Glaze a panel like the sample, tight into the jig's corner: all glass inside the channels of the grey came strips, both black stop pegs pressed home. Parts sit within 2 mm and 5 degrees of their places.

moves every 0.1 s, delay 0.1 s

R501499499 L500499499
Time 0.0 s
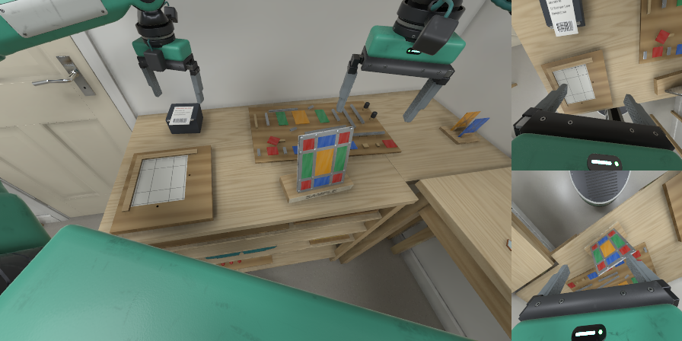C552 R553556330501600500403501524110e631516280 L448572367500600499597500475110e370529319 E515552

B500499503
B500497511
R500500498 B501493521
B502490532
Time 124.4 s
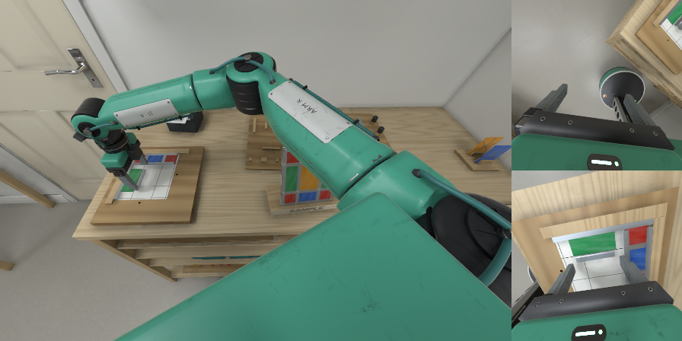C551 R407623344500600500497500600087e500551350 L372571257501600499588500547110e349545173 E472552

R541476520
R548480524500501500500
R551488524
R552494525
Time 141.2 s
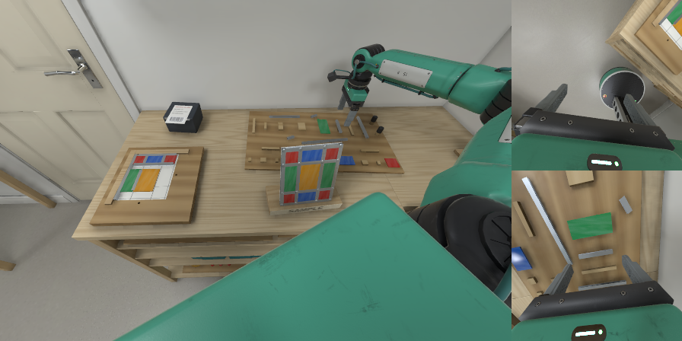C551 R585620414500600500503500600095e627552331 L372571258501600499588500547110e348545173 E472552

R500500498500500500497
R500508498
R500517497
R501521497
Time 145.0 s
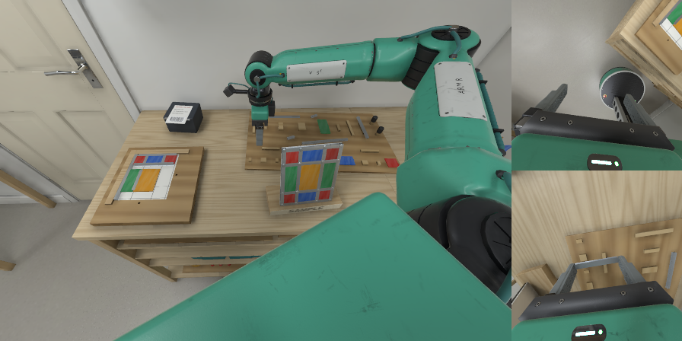C551 R498612377501600500500500600081e591543357 L372572257501600499588500547110e348545173 E472552

R447499477
R448499477
R448499477500499501500
R448499477e447497506
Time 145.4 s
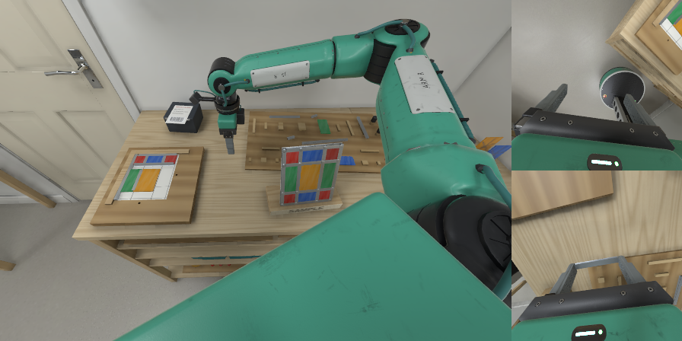C551 R476613367501600500500500600081e571542363 L372572257501600499588500547110e348545173 E472552

R448499478
R448498478501499500500
R448499477
R448500477
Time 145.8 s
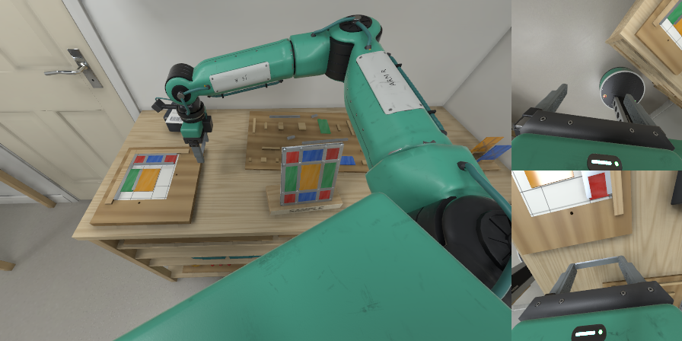C551 R454612358501600500498500600081e549541365 L372571257501600499588500547110e348545173 E472552

R449503478
R451511479500499501500e447507489
R454519480
R462522483
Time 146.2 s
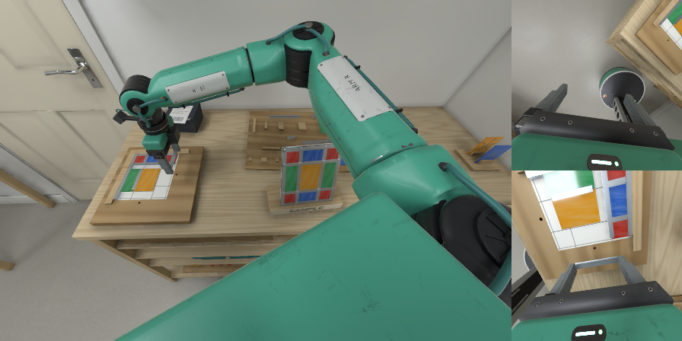C551 R432615349501600500497500600081e526542361 L372571257501600499588500547110e349545173 E472552

R471522487
R482517492
R490511495500499501500
R496504498
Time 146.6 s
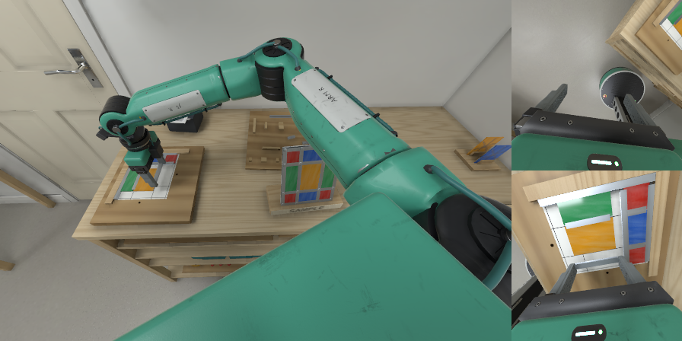C551 R421624344501600500497500600081e512548357 L372571257501600499588500547110e349545173 E472552

hold
hold
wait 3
R503499500
hold
